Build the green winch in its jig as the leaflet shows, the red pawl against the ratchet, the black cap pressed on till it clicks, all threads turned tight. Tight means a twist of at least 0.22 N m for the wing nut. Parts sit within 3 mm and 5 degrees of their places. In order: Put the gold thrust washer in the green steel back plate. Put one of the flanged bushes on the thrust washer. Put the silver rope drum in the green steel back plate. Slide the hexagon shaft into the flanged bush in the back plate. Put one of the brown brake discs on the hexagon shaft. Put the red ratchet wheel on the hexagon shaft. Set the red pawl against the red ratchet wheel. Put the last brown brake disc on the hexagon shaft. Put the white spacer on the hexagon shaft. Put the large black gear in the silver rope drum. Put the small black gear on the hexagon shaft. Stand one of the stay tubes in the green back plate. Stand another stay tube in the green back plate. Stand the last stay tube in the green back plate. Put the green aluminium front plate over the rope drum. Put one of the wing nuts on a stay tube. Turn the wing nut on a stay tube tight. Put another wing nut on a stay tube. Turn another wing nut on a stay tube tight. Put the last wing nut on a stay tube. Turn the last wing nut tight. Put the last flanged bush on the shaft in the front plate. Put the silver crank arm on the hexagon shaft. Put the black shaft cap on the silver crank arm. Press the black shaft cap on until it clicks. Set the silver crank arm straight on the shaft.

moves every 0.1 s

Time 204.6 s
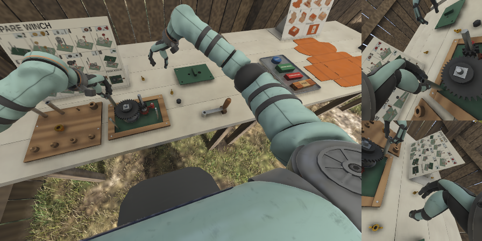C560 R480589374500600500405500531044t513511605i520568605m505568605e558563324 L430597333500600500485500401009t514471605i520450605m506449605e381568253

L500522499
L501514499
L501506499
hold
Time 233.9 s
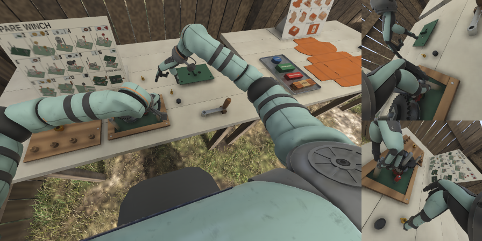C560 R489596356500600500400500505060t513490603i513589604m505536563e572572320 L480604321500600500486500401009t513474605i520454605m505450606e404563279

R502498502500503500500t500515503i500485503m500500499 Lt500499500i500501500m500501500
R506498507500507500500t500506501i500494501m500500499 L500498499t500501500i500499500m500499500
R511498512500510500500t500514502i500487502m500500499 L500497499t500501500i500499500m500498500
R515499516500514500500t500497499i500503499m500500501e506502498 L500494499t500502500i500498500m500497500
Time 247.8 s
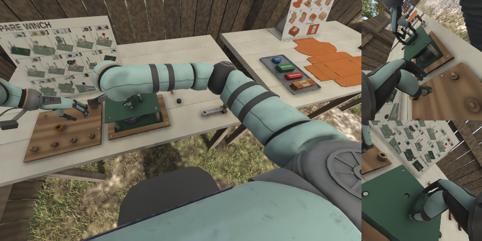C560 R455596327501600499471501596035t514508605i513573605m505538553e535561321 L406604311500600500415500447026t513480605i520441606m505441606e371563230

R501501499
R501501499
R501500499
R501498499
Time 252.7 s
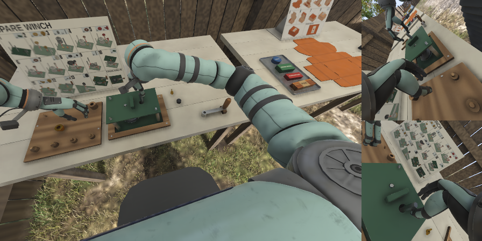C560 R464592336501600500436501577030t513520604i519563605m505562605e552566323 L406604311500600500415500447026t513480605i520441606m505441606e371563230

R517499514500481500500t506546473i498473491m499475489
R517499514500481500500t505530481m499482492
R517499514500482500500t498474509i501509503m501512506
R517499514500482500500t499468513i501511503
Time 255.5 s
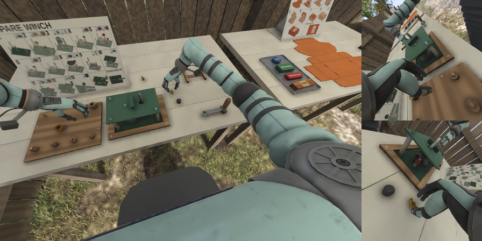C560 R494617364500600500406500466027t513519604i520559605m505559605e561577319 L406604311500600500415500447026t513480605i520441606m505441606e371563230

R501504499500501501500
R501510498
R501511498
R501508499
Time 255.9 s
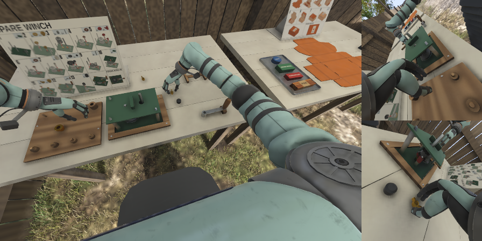C560 R494621364500600500406500467027t513519604i520559605m505559605e561579318 L406604311500600500415500447026t513480605i520441606m505441606e371563230

R501504499
hold
hold
hold
Rt500505500i500496500m500496500
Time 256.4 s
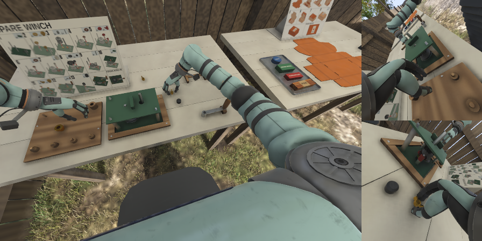C560 R494622364500600500406500467027t513519604i520559605m505559605e561580318 L406604311500600500415500447026t513480605i520441606m505441606e371563230

hold
Rt500505500i500496500m500496500
Rt500504500i500496500m500496500
Rt500504500i500496500m500496500
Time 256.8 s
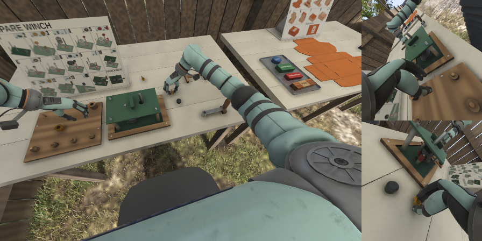C560 R494622364500600500406500467015t513525604i520553605m505553605e561580318 L406604311500600500415500447026t513480605i520441606m505441606e371563230

Rt500504500i500496500m500496500
Rt500504500i500496500m500496500
Rt500499500i500495500m500498500
Rt500502500i499499500m500499500
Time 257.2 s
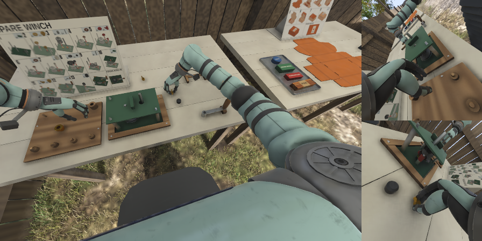C560 R494622364500600500406500467012t513526605i521550606m505550605e561580318 L406604311500600500415500447026t513480605i520441606m505441606e371563230

Rt500507498i499499499m500498499
Rt501513496i499497498m500496498
Rt501510497i499497499m500497498
Ri499496499m500495498
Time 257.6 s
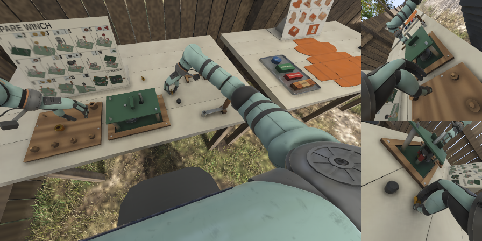C560 R494622364500600500406500467010t513529604i520551605m505551605e561580318 L406604311500600500415500447026t513480605i520441606m505441606e371563230

Ri499495499
hold
Rt500509497
hold
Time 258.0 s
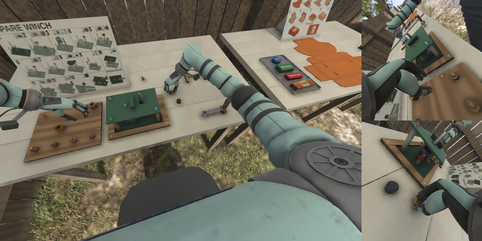C560 R494622364500600500406500467009t513528604i520550605m506550605e561580318 L406604311500600500415500447026t513480605i520441606m505441606e371563230

R501497499t501510497
R501493499i499495498
R501484498500501500500
R500472495500502500500m499494498
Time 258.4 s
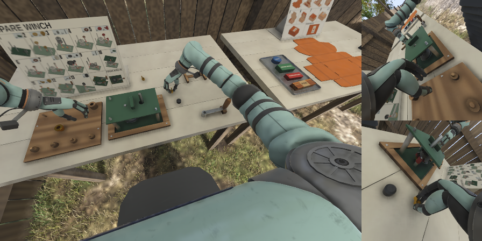C560 R494617364500600500405500468009t513529604i520550605m506550605e561579318 L406604311500600500415500447026t513480605i520441606m505441606e371563230

R497463488500505500500t501511497
R494459478500508500500
R492460469500511500500t501512496i499495498m500494497
R490463464499513500500
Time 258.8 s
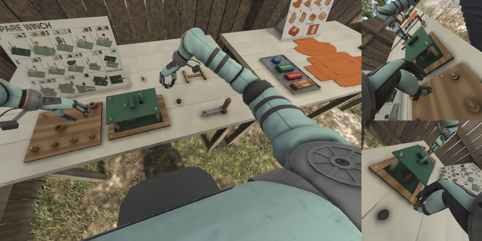C560 R490601354500600501402500481009t513529604i520550605m505550605e569575319 L406604311500600500415500447026t513480605i520441606m505441606e371563230

R488468461499514501500
R487473458499515501500
R487481455499516500500e506496501
R487490455499517500500e501499500
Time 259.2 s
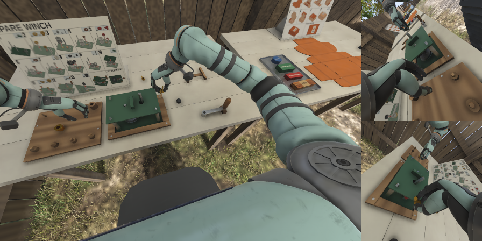C560 R484591335500600501400500505009t513529604i520550605m505550605e574571320 L406604311500600500415500447026t513480605i520441606m505441606e371563230

R487495459499515501500e497499501
R490497466499513501500e494499502
R493499475499509500500
R496499485500505500500
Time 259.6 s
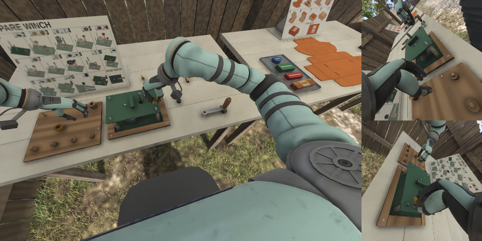C560 R480590322500600500402500522009t513529604i520550605m505550605e573570321 L406603311500600500415500447026t513480605i520441606m505441606e371563230

R499502493500503501500
R501507497
R501509498499500500500
R501508499
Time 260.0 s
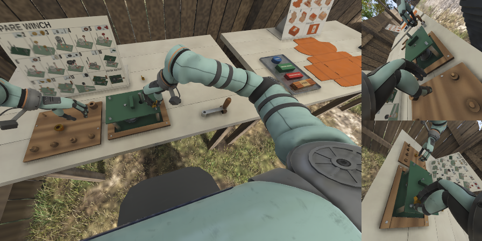C560 R480594321500600500403500524009t513529604i520550605m505550605e572572320 L406603311500600500415500447026t513480605i520441606m505441606e371563230

R501504500t500511496
R501501500
hold
hold
hold
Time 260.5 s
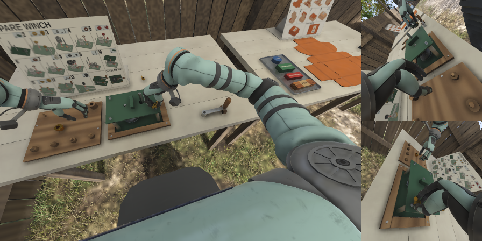C560 R480595321500600500403500523009t513529604i520550605m505550605e573573319 L406603311500600500415500447026t513480605i520441606m505441606e371563230

R502498499502500501500
R502498499503500502500
R502499498505500504500
R502499498506500505500
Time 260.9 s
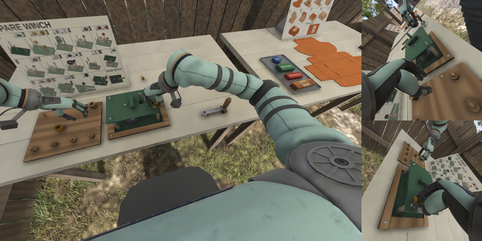C560 R480595321497600504403496523009t513529604i520550605m505550605e574575319 L406603311500600500415500447026t513480605i520441606m505441606e371563230

R502498498504500504500
R502498499503500503500
R501499499
hold
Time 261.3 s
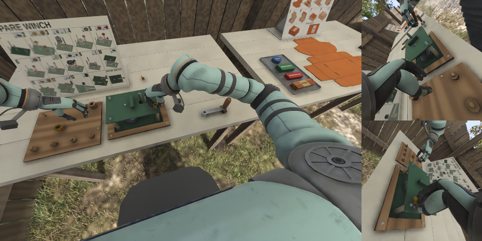C560 R480595321492599509403490523009t513529604i520550605m505550605e576577317 L406603311500600500415500447026t513480605i520441606m505441606e371563230

hold
hold
R501501499
R501504499
R501504499
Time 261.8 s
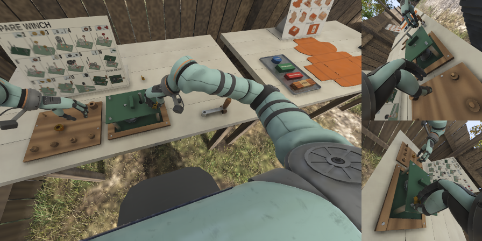C560 R480596321492599509403490523009t513529604i520550605m505550605e576578317 L406603311500600500415500447026t513480605i520441606m505441606e371563230

R502504499
R502504499
R501503499
R501501499
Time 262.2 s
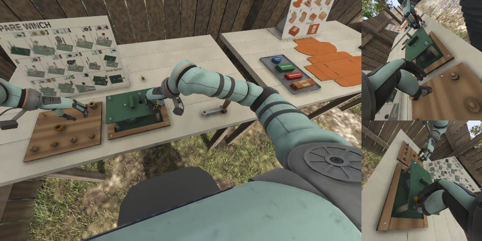C560 R480598321492599509403490523009t513529604i520550605m505550605e576579316 L406603311500600500415500447026t513480605i520441606m505441606e371563230

R501500499
hold
hold
Rt499510497m500493497
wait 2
Rt500505499i500497500m500497499
Rt501500500i500501500m499500500
Rt501499500m500501500
Rt500499500i500502500m500502500
Rt500498500i500502500m500502500
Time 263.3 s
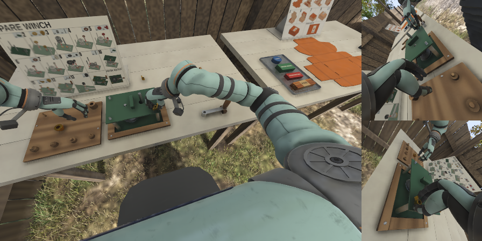C560 R480598321492599509403490523013t513527604i520552605m505552605e576579316 L406603311500600500415500447026t513480605i520441606m505441606e371563230

Rt500497500i500503500m500503500
Rt500491500i500508500m500509500
Ri500508500
hold
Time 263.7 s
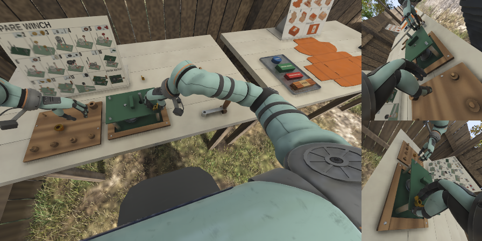C560 R480598321492599509403490523028t512519604i520560605m505560605e576579316 L406603311500600500415500447026t513480605i520441606m505441606e371563230

Rt500497500i500503500
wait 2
R502498500
R503498501
R504497502
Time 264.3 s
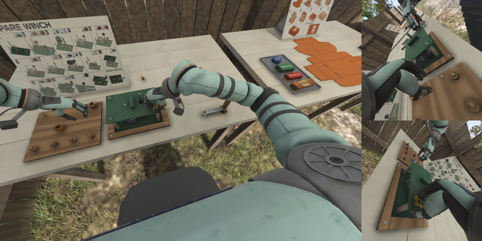C560 R480598321492599509403490523032t512518604i520561605m505562605e577579316 L406603311500600500415500447026t513480605i520441606m505441606e371563230

R504496503
R506496506
R510497509
R514498508
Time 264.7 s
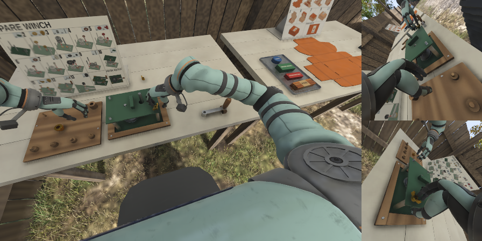C560 R483597324492599509403490523032t512518604i520561605m505562605e579578316 L406603311500600500415500447026t513480605i520441606m505441606e371563230

R516499503
R516499496
R513499489
R508495487i499496500e505501497
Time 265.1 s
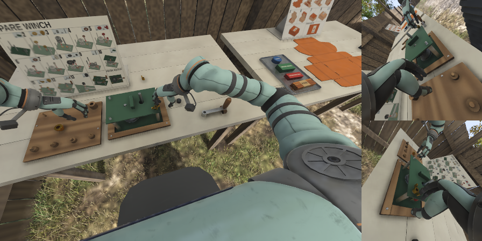C560 R489597323492599509403490523034t512518604i520566606m505562605e586577314 L406603311500600500415500447026t513480605i520441606m505441606e371563230

R503489489i500494500
R492488487
R476494481
R472502482
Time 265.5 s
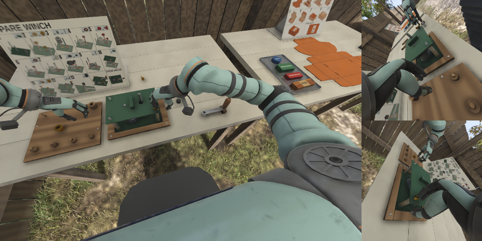C560 R484594318492599509403490523031t512517604i520560605m505562605e580577316 L406603311500600500415500447026t513480605i520441606m505441606e371563230

R484509492i501501500
R497509506i500502500
R505503519
R509499523
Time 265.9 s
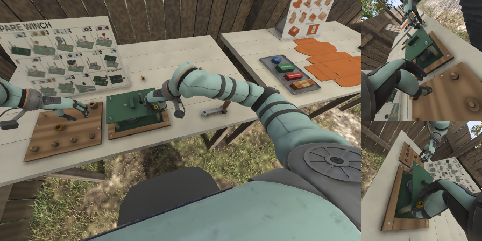C560 R481598320492599509403490523032t512517604i520561606m505562605e577579316 L406604311500600500415500447026t513480605i520441606m505441606e371563230

R511498519
R513499511
R515499503
R516499495e513502494
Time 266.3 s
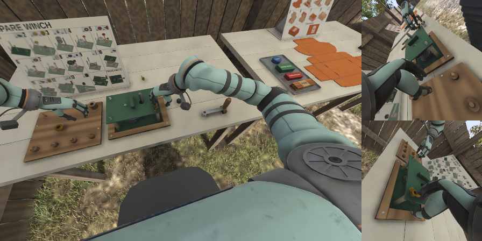C560 R486598325492599509403490523034t512517604i520565606m505562606e583577315 L406604311500600500415500447026t513480605i520441606m505441606e371563230

R514498489i500496499e511503494
R509495488i500494499
R503488489i500493499
R492487487
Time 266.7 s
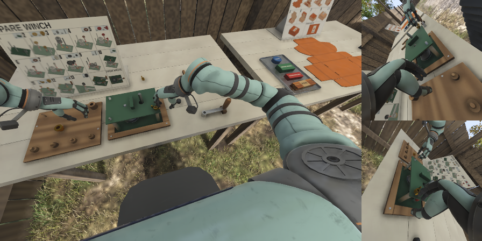C560 R489596321492599509403490523032t512517604i519561605m505562605e585577314 L406604311500600500415500447026t513480605i520441606m505441606e371563230

R476494481i501497500
R473502482i501500500
R484509492i500502500
R497509506i500503500
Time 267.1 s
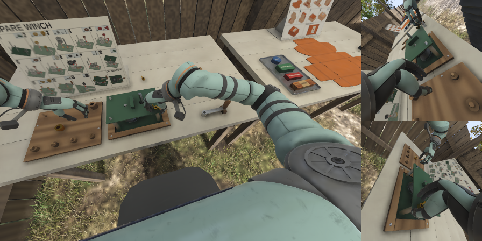C560 R481597316492599509403491523031t512517604i520559605m505562605e576578317 L406604311500600500415500447026t513480605i520441606m505441606e372563230

R505504519
R509499523
R511498519
R513499511
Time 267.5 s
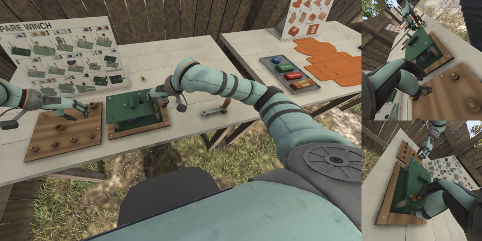C560 R483598324492599509403490523033t512517604i520562605m505562606e579578316 L406604311500600500415500447026t513480605i520441606m505441606e371563230

R516499503
R516499496i499497500e514502494
R514499489e510503495
R509495487i499494500e506499498
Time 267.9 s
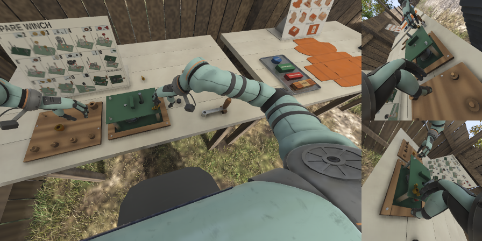C560 R489598323492599509403490523034t512517604i520566606m505562605e586578313 L406604311500600500415500447026t513480605i520441606m505441606e371563230

R503488489i500493500
R492487487i501494500
R476494481
R473502482i501500500
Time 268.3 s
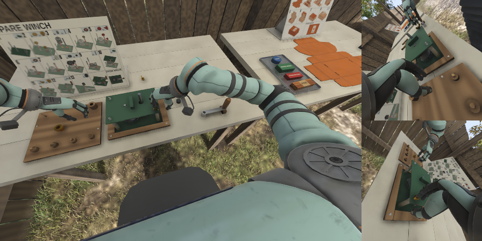C560 R484595318492599509403490523031t512517604i520559606m505562605e580576316 L406603311500600500415500447026t513480605i520441606m505441606e371563230

R485509492i500502500
R497509506i500503500
R504503519
R508499522
